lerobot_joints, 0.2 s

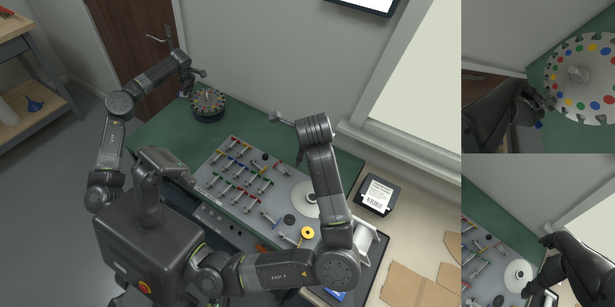R joints 156 52 -88 90 -83 101 -142, 501 -287 308, 0 0 -100, 100 0 0, 96, tips 15 -12 123, 21 106 124, 4 106 125, -13 107 122, -28 104 102. L joints 135 28 -122 46 100 -80 21, 699 355 99, -31 16 -94, -93 -23 27, 1, tips 14 -38 124, 23 -54 125, 6 -55 125, -10 -43 56, -22 -42 51. Torso joints 108. Base. Camera -22 -357 943, 50 32 -80, 53 -85 -1
{"right_j1.pos": 155.7, "right_j2.pos": 52.3, "right_j3.pos": -88.4, "right_j4.pos": 89.7, "right_j5.pos": -82.6, "right_j6.pos": 101.0, "right_j7.pos": -141.7, "right_grip.pos": 100, "right_thumb_x.pos": 14.9, "right_thumb_y.pos": -12.0, "right_thumb_z.pos": 123.1, "right_index_x.pos": 21.1, "right_index_y.pos": 105.6, "right_index_z.pos": 124.2, "right_middle_x.pos": 3.9, "right_middle_y.pos": 106.3, "right_middle_z.pos": 125.3, "right_ring_x.pos": -12.6, "right_ring_y.pos": 106.7, "right_ring_z.pos": 121.6, "right_little_x.pos": -28.2, "right_little_y.pos": 104.3, "right_little_z.pos": 102.2, "left_j1.pos": 135.1, "left_j2.pos": 28.1, "left_j3.pos": -121.7, "left_j4.pos": 46.0, "left_j5.pos": 100.3, "left_j6.pos": -80.5, "left_j7.pos": 21.0, "left_grip.pos": 1, "left_thumb_x.pos": 14.3, "left_thumb_y.pos": -38.2, "left_thumb_z.pos": 123.9, "left_index_x.pos": 23.4, "left_index_y.pos": -53.9, "left_index_z.pos": 124.9, "left_middle_x.pos": 5.8, "left_middle_y.pos": -54.6, "left_middle_z.pos": 125.1, "left_ring_x.pos": -10.1, "left_ring_y.pos": -42.7, "left_ring_z.pos": 55.7, "left_little_x.pos": -22.0, "left_little_y.pos": -41.9, "left_little_z.pos": 50.6, "t1.pos": 108.3, "forward.pos": 0.0, "left.pos": 0.0, "turn_left.pos": 0.0}

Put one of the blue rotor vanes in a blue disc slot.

{"right_j1.pos": 155.7, "right_j2.pos": 52.3, "right_j3.pos": -88.4, "right_j4.pos": 89.7, "right_j5.pos": -82.6, "right_j6.pos": 101.0, "right_j7.pos": -141.7, "right_grip.pos": 100, "right_thumb_x.pos": 14.9, "right_thumb_y.pos": -12.0, "right_thumb_z.pos": 123.1, "right_index_x.pos": 21.1, "right_index_y.pos": 105.6, "right_index_z.pos": 124.3, "right_middle_x.pos": 3.9, "right_middle_y.pos": 106.3, "right_middle_z.pos": 125.3, "right_ring_x.pos": -12.6, "right_ring_y.pos": 106.7, "right_ring_z.pos": 121.6, "right_little_x.pos": -28.2, "right_little_y.pos": 104.3, "right_little_z.pos": 102.2, "left_j1.pos": 135.0, "left_j2.pos": 28.0, "left_j3.pos": -121.7, "left_j4.pos": 46.0, "left_j5.pos": 100.2, "left_j6.pos": -80.4, "left_j7.pos": 21.1, "left_grip.pos": 0, "left_thumb_x.pos": 14.9, "left_thumb_y.pos": -51.3, "left_thumb_z.pos": 119.5, "left_index_x.pos": 21.9, "left_index_y.pos": -46.8, "left_index_z.pos": 122.1, "left_middle_x.pos": 5.4, "left_middle_y.pos": -48.5, "left_middle_z.pos": 121.8, "left_ring_x.pos": -10.5, "left_ring_y.pos": -42.2, "left_ring_z.pos": 56.4, "left_little_x.pos": -21.6, "left_little_y.pos": -41.9, "left_little_z.pos": 50.4, "t1.pos": 108.4, "forward.pos": -0.1, "left.pos": 0.0, "turn_left.pos": 0.0}
